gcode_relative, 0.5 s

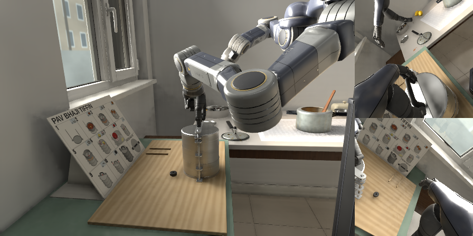R 402 -236 249, 0 0 -100, 100 1 0, 96, tips 15 -34 108, 21 128 109, 4 128 110, -12 129 106, -30 123 86. L 433 3 206, 1 -1 -100, 2 100 -1, 64, tips 15 -8 124, 24 -85 125, 6 -91 125, -10 -42 56, -22 -42 51. Base. Camera 354 830 429, 18 -95 -25, -98 -18 -5

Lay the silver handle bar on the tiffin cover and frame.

T2 G91 G1 X-0.5 Y-0.6 Z-10.7 A0.0 B0.0 C0.0 S49.4
